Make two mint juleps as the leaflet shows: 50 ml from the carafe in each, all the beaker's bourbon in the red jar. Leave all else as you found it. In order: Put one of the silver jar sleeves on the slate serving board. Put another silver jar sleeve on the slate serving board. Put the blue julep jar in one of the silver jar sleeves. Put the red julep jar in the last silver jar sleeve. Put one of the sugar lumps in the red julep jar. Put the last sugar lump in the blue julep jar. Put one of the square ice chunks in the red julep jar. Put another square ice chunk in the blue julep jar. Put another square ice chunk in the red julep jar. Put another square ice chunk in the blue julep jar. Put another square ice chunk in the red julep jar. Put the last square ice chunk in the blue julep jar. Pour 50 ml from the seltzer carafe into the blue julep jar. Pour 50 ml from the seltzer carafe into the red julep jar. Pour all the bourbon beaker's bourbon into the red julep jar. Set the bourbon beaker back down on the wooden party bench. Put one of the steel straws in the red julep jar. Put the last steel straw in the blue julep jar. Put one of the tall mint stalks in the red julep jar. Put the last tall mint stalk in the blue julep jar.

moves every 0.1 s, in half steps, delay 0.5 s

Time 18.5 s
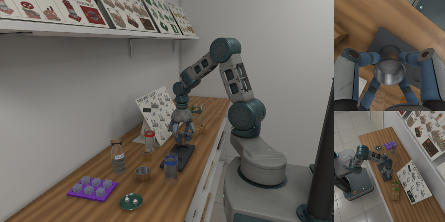C518 R518621507500600499444499417057t500462657i538500657m500539657r462500657e557509469

R498518496
R498538494
R498544496499500498500
R501534497
R502518499
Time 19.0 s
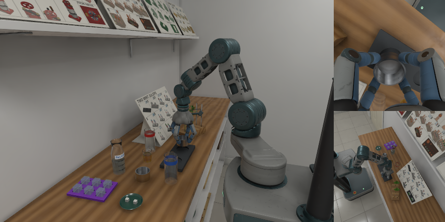C518 R518622507500600500444500417057t500462657i538500657m500539657r462500657e557509469

hold
hold
Rt500508498i487500496m500486496r512500496
R500500500t500503499i495500499m500495499r504500499
Rt500499500i501500500m500501500r499500500
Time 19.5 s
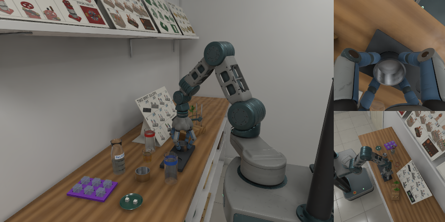C518 R518630507501600499444500417057t500462657i538500657m500539657r462500657e552512473

Rt500497500i503500500m500503500r497500500
Rt500495500i505500500m500505500r495500500
Rt500492500i508500500m500508500r492500500
Rm500506500
Ri504500500r496500500
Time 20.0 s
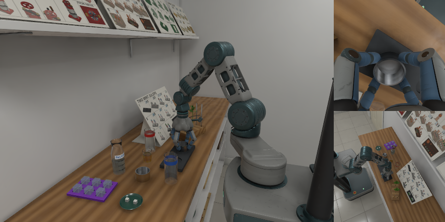C518 R518630507500600499444500417059t500461657i539500657m500539657r461500657e552512473

R500496500
R500472500
R500448500
R500458500
R500484500
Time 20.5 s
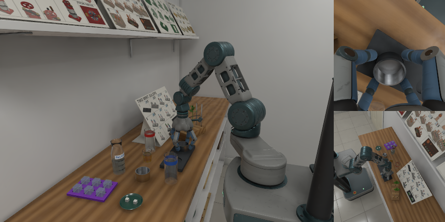C518 R518630507501600499444500417075t500453657i547500657m500547657r453500657e552512473

hold
hold
hold
R499480498500498500500t500497500i504500500m500504500r496500500
R494464492500494500500
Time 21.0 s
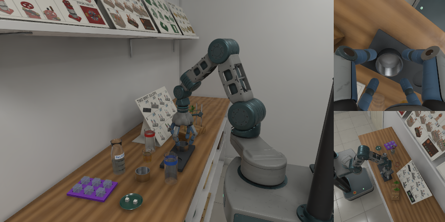C518 R518623507500600500444500417076t500452657i547500657m500547657r453500657e556509469

R479458470500486500500i503500500m500503500
R461466445500478500500
R448470424500472500500
R441472412500468500500
R437474407500466500500
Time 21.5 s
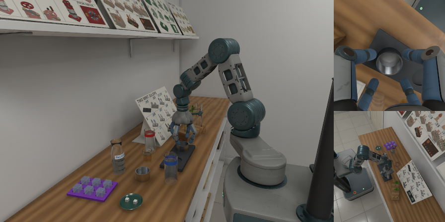C518 R518619506500600500445500416080t500450657i550500657m500550657r451500657e557508467

R436478405498466501500
R437482407498466501500
R435488408500466500500
R429498410500466500500
R426508412499468498500
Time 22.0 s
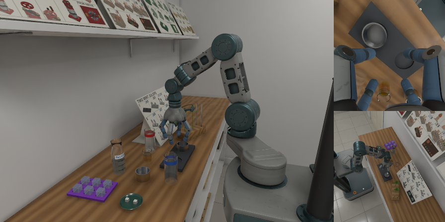C518 R504611487500600500468500405082t500450657i550500657m500550657r449500657e556505457

R422514418498468501500
R419516428498468501500
R432512442500474500500
R447508457501482502500
R471504478499490503500
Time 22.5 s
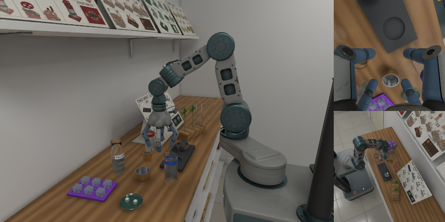C518 R486609463501600500498500400082t500450657i550500657m500550657r449500657e545505450

hold
hold
hold
hold
R502528499e492512506
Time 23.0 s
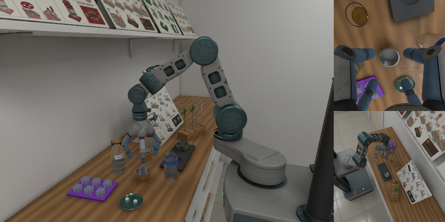C518 R471612450500600500519500402082t500450657i550500657m500550657r449500657e531508445

R502558499
R502576499
R501576497
R502568499
R500552500
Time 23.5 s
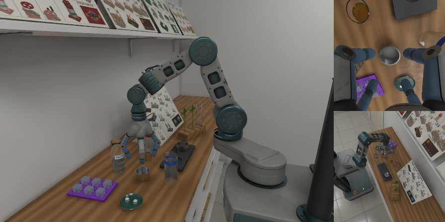C518 R471614450500600500519500402082t500450657i550500657m500550657r449500657e530508446

R500528500
R502508499
hold
hold
hold
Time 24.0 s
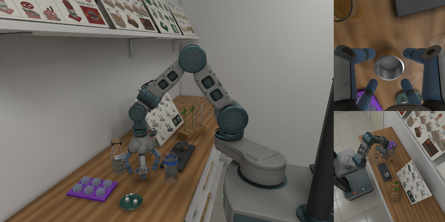C518 R471632450500600500519499402082t500450657i551500657m500550657r449500657e521515446

Rt500511500i488500500m500488500r511500500
hold
Rt500511500i488500500m500488500r511500500
Rt500500501i499500500m500499500r501500500
Rt500503499i494500498m500494498r506500498
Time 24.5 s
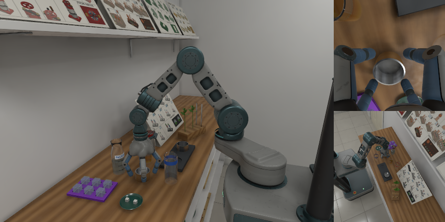C518 R471633449500600500519500402082t500450657i550500657m500550657r449500657e520515446

Rt500508498i487500496m500487496r513500497
Rt500512496i482500494m500481494r518500494
Rr517500495
hold
hold
